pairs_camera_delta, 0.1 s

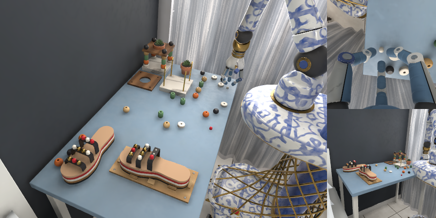R 343 -142 1217, -7 76 65, -76 -46 46, 24, tips 0 -21 147, 17 10 146, -18 10 147. Base. Camera 1490, 6 -76 -65

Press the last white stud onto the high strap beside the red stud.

position x=+4 y=-3 z=+5 rotation rx=+0.2 ry=+0.2 rz=+0.1 grip=+1 thumb thumb_x=+0 thumb_y=+0 thumb_z=+0 index index_x=+0 index_y=+0 index_z=+0 middle middle_x=+0 middle_y=+0 middle_z=+0 | base forward=+0 left=+0 turn_left=+0.0
